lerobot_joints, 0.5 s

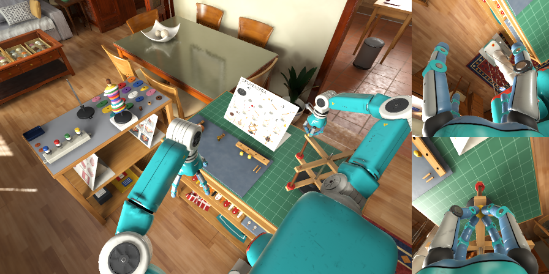R joints 36 121 -71 96 -62 59 -33, 243 -679 268, 0 -2 -100, -97 -24 1, 10, tips 0 -12 122, 12 0 123, 0 12 122, -12 0 123. L joints 111 24 -65 74 -72 105 -13, 419 -12 492, 1 0 -100, 0 -100 0, 126, tips 0 73 123, 73 0 123, 0 -73 123, -73 0 123. Torso joints 557. Base. Camera 121 232 1133, 44 -48 -76, -75 -66 -2
{"right_j1.pos": 36.0, "right_j2.pos": 121.2, "right_j3.pos": -71.3, "right_j4.pos": 95.9, "right_j5.pos": -61.8, "right_j6.pos": 59.0, "right_j7.pos": -33.2, "right_grip.pos": 8, "right_thumb_x.pos": 0.0, "right_thumb_y.pos": -11.9, "right_thumb_z.pos": 121.8, "right_index_x.pos": 11.9, "right_index_y.pos": 0.0, "right_index_z.pos": 122.5, "right_middle_x.pos": 0.0, "right_middle_y.pos": 12.0, "right_middle_z.pos": 122.2, "right_ring_x.pos": -12.1, "right_ring_y.pos": 0.0, "right_ring_z.pos": 122.6, "left_j1.pos": 110.8, "left_j2.pos": 24.4, "left_j3.pos": -64.7, "left_j4.pos": 73.9, "left_j5.pos": -71.6, "left_j6.pos": 104.6, "left_j7.pos": -13.2, "left_grip.pos": 100, "left_thumb_x.pos": 0.0, "left_thumb_y.pos": 72.7, "left_thumb_z.pos": 123.1, "left_index_x.pos": 72.8, "left_index_y.pos": 0.0, "left_index_z.pos": 123.1, "left_middle_x.pos": 0.0, "left_middle_y.pos": -72.8, "left_middle_z.pos": 123.1, "left_ring_x.pos": -72.7, "left_ring_y.pos": 0.0, "left_ring_z.pos": 123.1, "t1.pos": 556.6, "forward.pos": 0.0, "left.pos": 0.0, "turn_left.pos": 0.0}

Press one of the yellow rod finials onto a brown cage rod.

{"right_j1.pos": 35.8, "right_j2.pos": 120.8, "right_j3.pos": -71.4, "right_j4.pos": 95.7, "right_j5.pos": -61.9, "right_j6.pos": 58.6, "right_j7.pos": -33.2, "right_grip.pos": 0, "right_thumb_x.pos": 0.0, "right_thumb_y.pos": 6.2, "right_thumb_z.pos": 110.1, "right_index_x.pos": -17.7, "right_index_y.pos": 0.0, "right_index_z.pos": 99.7, "right_middle_x.pos": 0.0, "right_middle_y.pos": -16.9, "right_middle_z.pos": 101.3, "right_ring_x.pos": 17.7, "right_ring_y.pos": 0.0, "right_ring_z.pos": 100.8, "left_j1.pos": 110.8, "left_j2.pos": 24.4, "left_j3.pos": -64.7, "left_j4.pos": 73.9, "left_j5.pos": -71.6, "left_j6.pos": 104.6, "left_j7.pos": -13.2, "left_grip.pos": 100, "left_thumb_x.pos": 0.0, "left_thumb_y.pos": 72.7, "left_thumb_z.pos": 123.1, "left_index_x.pos": 72.8, "left_index_y.pos": 0.0, "left_index_z.pos": 123.1, "left_middle_x.pos": 0.0, "left_middle_y.pos": -72.8, "left_middle_z.pos": 123.1, "left_ring_x.pos": -72.8, "left_ring_y.pos": 0.0, "left_ring_z.pos": 123.1, "t1.pos": 556.6, "forward.pos": -0.2, "left.pos": 0.0, "turn_left.pos": 0.0}
